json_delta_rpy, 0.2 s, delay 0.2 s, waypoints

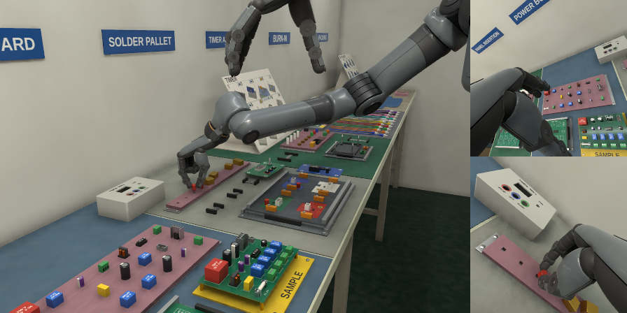R 712 -231 39, 0 0 -100, 94 -35 0, 0, tips 16 34 123, 24 56 124, 6 44 71, -13 40 63. L 533 143 363, 0 0 -100, -100 0 0, 96, tips 17 13 122, 29 -106 123, 6 -107 125, -18 -107 121. Base. Camera 577 710 401, 3 -95 -30, -100 -3 -1

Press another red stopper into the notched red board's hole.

{"right": {"position": {"x": -50.5, "y": 18.7, "z": 50.0}, "rotation": {"roll": 0.2, "pitch": 0.1, "yaw": -0.1}, "thumb": {"thumb_x": 1.2, "thumb_y": 5.6, "thumb_z": -1.3}, "index": {"index_x": 0.0, "index_y": -5.4, "index_z": -1.9}, "middle": {"middle_x": 0.0, "middle_y": 0.0, "middle_z": -4.5}, "ring": {"ring_x": 0.0, "ring_y": 0.0, "ring_z": -3.6}}, "left": {"position": {"x": 0.4, "y": -0.1, "z": -0.3}}}
